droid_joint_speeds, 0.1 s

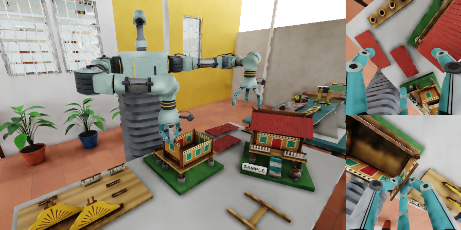R joints 86 18 -93 92 -125 100 -60, 505 -34 189, 0 4 -100, 23 -97 -4, 2, tips 0 -13 146, 5 4 145, -6 4 146. L joints 91 80 -87 102 -127 115 -4, 406 499 262, 0 0 -100, 98 21 0, 134, tips 0 75 147, 65 -38 147, -65 -37 147. Torso joints 435. Base. Camera 1090 -295 530, -86 40 -33, 43 90 -2

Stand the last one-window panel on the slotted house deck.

[-0.09, -0.01, -0.04, -0.04, -0.05, -0.09, 0.02, 1.00, 0.000, 0.000, 0.000, 0.000, 0.000, 0.000, 0.000, 0.000, 0.000, 0.00, 0.00, 0.00, 0.00, 0.00, 0.00, 0.00, 0.06, 0.000, 0.000, 0.000, 0.000, 0.000, 0.000, 0.000, 0.000, 0.000, 0.000, 0.000, 0.000, 0.00]
